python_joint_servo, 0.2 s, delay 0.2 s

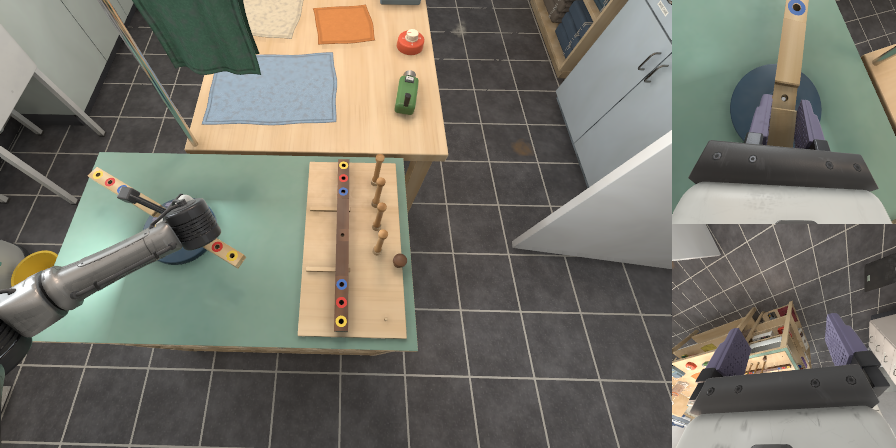R joints 125 24 61 122 -115 -84 129, 38 -608 479, 7 -12 -99, -97 20 -10, 94. L joints 42 50 -68 106 11 -103 -68, 504 382 109, 36 67 -64, 88 -47 0, 30. Torso joints 752. Base. Head 2 66. Camera 219 2 738, 41 1 -91, 3 -100 0
right.servo_j([2.177, 0.426, 1.069, 2.129, -2.008, -1.469, 2.244])
right.gripper.move(0.094)
left.servo_j([0.731, 0.872, -1.187, 1.847, 0.199, -1.792, -1.186])
left.gripper.move(0.030)
torso.move(0.752)
base.move(0.000, 0.000, 0.000)
head.move(0.035, 1.152)

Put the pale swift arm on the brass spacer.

left.servo_j([0.716, 0.860, -1.196, 1.819, 0.183, -1.770, -1.175])
left.gripper.move(0.001)
